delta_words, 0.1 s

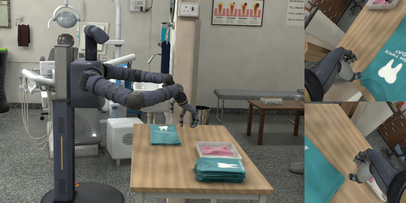R 216 592 2166, -12 99 -4, 93 13 34, 43, tips 15 18 124, 21 76 125, 4 76 125, -13 77 122, -27 79 110. L 180 594 2473, -12 99 3, -93 -13 35, 43, tips 15 -18 125, 21 -76 125, 4 -76 125, -13 -77 122, -27 -79 109. Base. Camera 705, 1 21 98, 100 -3 0

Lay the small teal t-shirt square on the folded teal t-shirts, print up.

R left 4 up 1 away 16 ccw 9 tipright 1 open 1t500501500i500500500m500500500r500500500l500500500 L left 17 near 12 tipnear 1 cw 8 tipright 1 open 1t500500500i500500500m500500500r500500500l500500500 B500500500
